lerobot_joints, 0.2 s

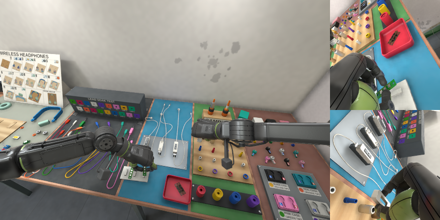R joints 97 54 -119 119 -140 31 -166, 497 -158 89, 48 -16 -87, 33 94 1, 6, tips 15 31 124, 16 60 125, 7 45 62, -10 43 56, -22 41 50. L joints 63 48 -85 114 87 -49 -33, 376 76 31, 1 -3 -100, 1 100 -3, 1, tips 18 -34 106, 19 -57 108, 6 -44 66, -10 -41 59, -21 -40 53. Torso joints 431. Base. Camera 119 -1 586, 74 -1 -67, -1 -100 0
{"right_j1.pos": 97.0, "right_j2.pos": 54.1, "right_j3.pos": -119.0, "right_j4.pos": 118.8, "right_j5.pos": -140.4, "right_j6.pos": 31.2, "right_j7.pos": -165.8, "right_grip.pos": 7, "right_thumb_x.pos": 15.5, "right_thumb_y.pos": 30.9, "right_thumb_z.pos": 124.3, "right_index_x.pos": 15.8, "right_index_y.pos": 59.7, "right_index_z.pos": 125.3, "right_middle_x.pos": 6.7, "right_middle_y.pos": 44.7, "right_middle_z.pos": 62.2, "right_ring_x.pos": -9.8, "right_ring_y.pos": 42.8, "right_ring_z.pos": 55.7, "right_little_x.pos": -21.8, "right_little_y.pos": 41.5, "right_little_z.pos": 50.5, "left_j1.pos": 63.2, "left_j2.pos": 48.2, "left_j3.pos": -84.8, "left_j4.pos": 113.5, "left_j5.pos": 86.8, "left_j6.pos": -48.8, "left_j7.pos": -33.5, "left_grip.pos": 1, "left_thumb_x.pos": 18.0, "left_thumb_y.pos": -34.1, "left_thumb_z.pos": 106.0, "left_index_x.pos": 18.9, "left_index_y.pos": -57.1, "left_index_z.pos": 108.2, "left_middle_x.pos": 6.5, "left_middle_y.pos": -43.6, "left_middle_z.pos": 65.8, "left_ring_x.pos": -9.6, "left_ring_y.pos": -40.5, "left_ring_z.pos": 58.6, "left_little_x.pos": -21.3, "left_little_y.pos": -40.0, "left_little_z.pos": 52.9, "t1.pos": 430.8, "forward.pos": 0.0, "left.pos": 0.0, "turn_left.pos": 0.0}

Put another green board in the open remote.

{"right_j1.pos": 97.0, "right_j2.pos": 54.1, "right_j3.pos": -119.0, "right_j4.pos": 118.8, "right_j5.pos": -140.4, "right_j6.pos": 31.2, "right_j7.pos": -165.8, "right_grip.pos": 0, "right_thumb_x.pos": 16.3, "right_thumb_y.pos": 38.1, "right_thumb_z.pos": 122.7, "right_index_x.pos": 17.0, "right_index_y.pos": 51.2, "right_index_z.pos": 122.5, "right_middle_x.pos": 6.7, "right_middle_y.pos": 44.8, "right_middle_z.pos": 62.3, "right_ring_x.pos": -10.0, "right_ring_y.pos": 42.3, "right_ring_z.pos": 56.1, "right_little_x.pos": -21.4, "right_little_y.pos": 41.5, "right_little_z.pos": 50.5, "left_j1.pos": 65.4, "left_j2.pos": 40.3, "left_j3.pos": -82.7, "left_j4.pos": 102.1, "left_j5.pos": 93.8, "left_j6.pos": -53.3, "left_j7.pos": -42.0, "left_grip.pos": 0, "left_thumb_x.pos": 18.1, "left_thumb_y.pos": -36.2, "left_thumb_z.pos": 104.5, "left_index_x.pos": 19.4, "left_index_y.pos": -54.1, "left_index_z.pos": 105.9, "left_middle_x.pos": 6.5, "left_middle_y.pos": -43.5, "left_middle_z.pos": 64.9, "left_ring_x.pos": -9.7, "left_ring_y.pos": -40.6, "left_ring_z.pos": 58.5, "left_little_x.pos": -21.3, "left_little_y.pos": -40.8, "left_little_z.pos": 52.0, "t1.pos": 430.6, "forward.pos": 0.0, "left.pos": 0.2, "turn_left.pos": 0.0}
